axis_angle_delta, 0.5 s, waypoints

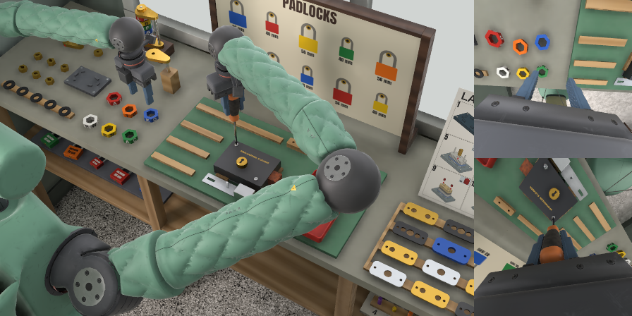R 643 -186 195, 0 0 -100, -86 50 0, 29. L 593 87 153, 0 0 -100, -16 -99 0, 56. Camera -283 -877 1361, 52 39 -76, 54 -84 -6

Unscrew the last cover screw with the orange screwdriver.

right position: 0.1 0.0 -0.1; rotation: 0.00 0.01 1.00 65.4; gripper: 0.1
left position: 0.0 0.0 0.0
